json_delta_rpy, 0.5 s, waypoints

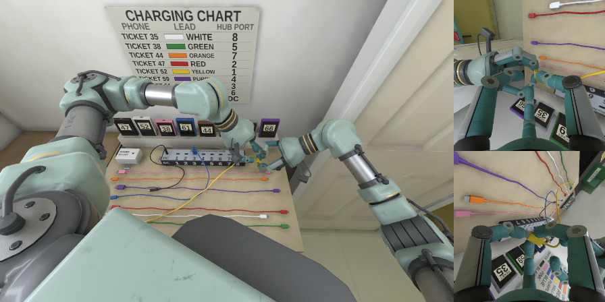R 453 97 110, -35 71 -62, -27 55 79, 17, tips 0 -16 132, 15 8 132, -14 8 132. L 436 110 175, 25 -50 -83, -76 43 -49, 25, tips 0 21 146, 18 -10 146, -18 -10 146. Base. Head 27 50. Camera 95 37 596, 57 29 -77, 45 -89 0

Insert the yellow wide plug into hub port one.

{"right": {"position": {"x": 0.4, "y": -0.5, "z": -0.1}, "grip": 0.01, "thumb": {"thumb_x": 0.0, "thumb_y": 2.0, "thumb_z": -2.0}, "index": {"index_x": -5.2, "index_y": -1.3, "index_z": -2.3}, "middle": {"middle_x": 4.0, "middle_y": -2.0, "middle_z": -3.0}}, "left": {"position": {"x": 8.9, "y": -0.1, "z": -30.1}, "rotation": {"roll": 3.3, "pitch": 1.2, "yaw": 0.0}, "grip": 0.17, "thumb": {"thumb_x": 0.0, "thumb_y": -0.7, "thumb_z": 1.2}, "index": {"index_x": -0.1, "index_y": -0.2, "index_z": 1.0}, "middle": {"middle_x": 0.0, "middle_y": 0.5, "middle_z": 1.0}}}
